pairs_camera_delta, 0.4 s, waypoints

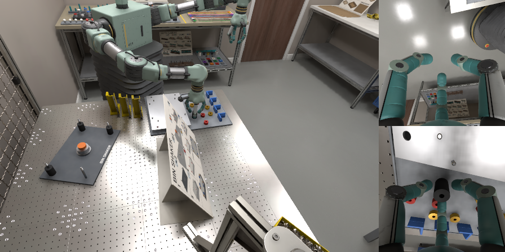R 29 -73 1132, -6 72 69, 5 -69 72, 38, tips 0 -27 146, 24 14 146, -23 13 146. L 269 -510 1244, -6 72 69, -83 34 -44, 37, tips 0 27 146, 23 -13 147, -23 -13 146. Base. Camera 767, 6 -72 -69

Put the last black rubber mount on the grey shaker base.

R: position x=+1 y=+0 z=+0 rotation rx=+0.0 ry=+0.0 rz=+0.0 grip=-29 thumb thumb_x=+0 thumb_y=+9 thumb_z=+0 index index_x=-8 index_y=-5 index_z=+0 middle middle_x=+8 middle_y=-5 middle_z=+0 | L: position x=+0 y=+0 z=+0 rotation rx=+0.0 ry=-0.1 rz=+0.0 grip=+1 index index_x=-1 index_y=+1 index_z=+0 middle middle_x=+0 middle_y=+0 middle_z=+0 | base forward=+0 left=+0 turn_left=+0.0
